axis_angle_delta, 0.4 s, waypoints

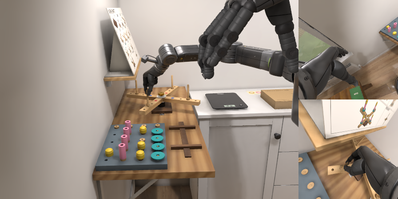R 596 -457 145, 15 10 -98, 57 -82 1, 0, tips 15 36 124, 16 56 125, 7 45 63, -10 42 56, -22 41 51. L 366 329 443, 0 0 -100, -100 0 0, 96, tips 15 12 123, 21 -106 124, 4 -106 125, -13 -107 122, -28 -104 102. Base. Camera 472 685 526, 10 -93 -34, -100 -8 -5

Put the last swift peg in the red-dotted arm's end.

right position: 0.0 0.0 -0.3; gripper: 0.3; thumb: 0.0 -0.2 0.0; index: 0.0 0.3 0.0; middle: 0.0 0.0 0.0; ring: 0.0 0.0 0.0; little: 0.1 0.0 0.1
left position: 0.0 0.0 0.0; rotation: -0.85 0.53 0.00 0.1
base: 0.0 0.0 0.0
